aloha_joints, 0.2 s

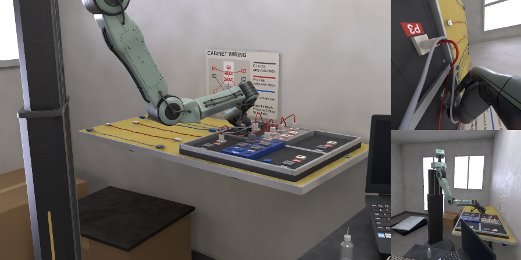R joints -23 22 78 49 -73 -123, 606 396 52, 55 42 -72, -60 80 0, 19, tips 20 29 149, 20 82 150, 8 52 89, -14 48 80. Torso joints 731. Base. Camera 111 -1481 531, 15 96 -24, 99 -16 -2
[-0.407, 0.376, 1.359, 0.853, -1.269, -2.145, 0.16, 0.020, 0.029, 0.149, 0.020, 0.082, 0.150, 0.008, 0.052, 0.089, -0.014, 0.048, 0.080, 0.731, 0.000, 0.000, 0.000]

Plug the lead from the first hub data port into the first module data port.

[-0.402, 0.349, 1.445, 0.843, -1.312, -2.103, 0.16, 0.020, 0.029, 0.149, 0.020, 0.082, 0.150, 0.007, 0.052, 0.089, -0.014, 0.048, 0.080, 0.731, 0.000, 0.000, 0.000]
